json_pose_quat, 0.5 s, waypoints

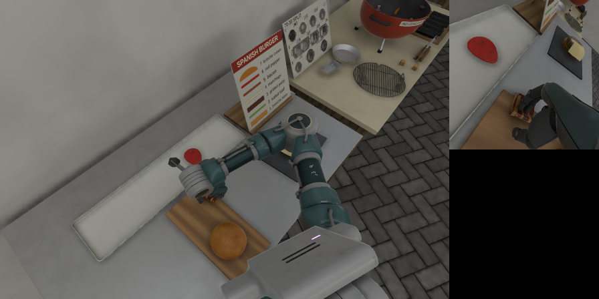R 430 -134 36, -1 23 -97, 12 -96 -23, 34, tips 15 21 125, 25 68 126, 7 72 125, -10 41 62, -21 40 56. Base. Camera 127 94 878, 40 -40 -83, -66 -75 4
{"arm": {"position": [0.430, -0.134, 0.036], "rotation": [0.117, -0.991, -0.062, -0.005], "gripper": 0.034, "thumb": [0.015, 0.021, 0.125], "index": [0.025, 0.068, 0.126], "middle": [0.007, 0.072, 0.125], "ring": [-0.010, 0.041, 0.062], "little": [-0.021, 0.040, 0.056]}, "base": [0.000, 0.000, 0.000]}

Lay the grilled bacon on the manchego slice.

{"arm": {"position": [0.424, -0.113, 0.038], "rotation": [0.115, -0.991, -0.062, -0.006], "gripper": 0.056, "thumb": [0.015, 0.014, 0.125], "index": [0.022, 0.087, 0.124], "middle": [0.006, 0.083, 0.125], "ring": [-0.010, 0.041, 0.066], "little": [-0.021, 0.040, 0.058]}, "base": [-0.001, 0.000, -0.001]}
